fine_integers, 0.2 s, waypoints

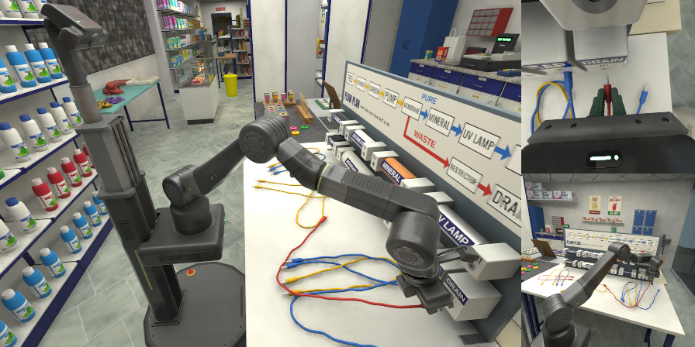R 676 -474 82, 40 0 -91, 0 -100 0, 12. Base. Camera 305 -789 635, 4 86 -51, 100 -7 -5
67620,-47440,8178,30724,-32,6480,1207,0,0,0

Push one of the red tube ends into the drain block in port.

67797,-47411,8179,30685,-52,6526,0,0,3,2
